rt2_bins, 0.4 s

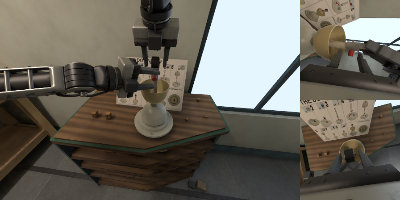R 485 5 346, 39 -1 -92, -5 -100 -1, 52. L 456 12 297, 53 -80 -26, -1 -32 95, 47. Base. Head 3 38. Camera 126 5 464, 79 4 -62, 5 -100 0

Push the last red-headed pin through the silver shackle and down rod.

0 123 129 138 128 128 128 135 122 137 131 128 128 128 143 128 128 128 128 128
